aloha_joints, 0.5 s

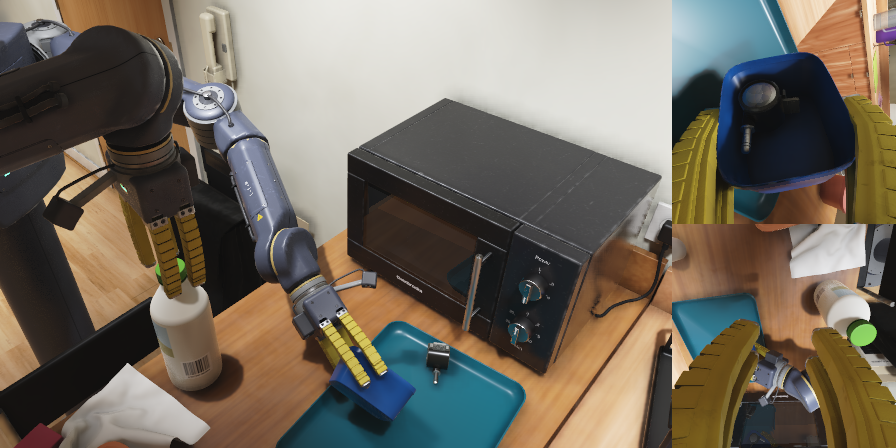R joints 127 50 -110 89 -110 124 -54, 580 -379 1280, 0 0 -100, -75 67 0, 45. L joints 85 -14 -112 46 58 -23 -41, 810 -301 1008, 65 -58 -50, 22 -49 85, 90. Camera 861 -839 1738, -14 78 -62, 99 17 -1
[1.487, -0.247, -1.951, 0.794, 1.013, -0.394, -0.713, 0.82, 2.211, 0.874, -1.916, 1.558, -1.926, 2.162, -0.949, 0.41]

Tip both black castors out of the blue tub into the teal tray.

[1.441, -0.267, -1.882, 0.685, 1.168, -0.380, -0.668, 0.78, 2.211, 0.874, -1.916, 1.558, -1.926, 2.162, -0.949, 0.40]
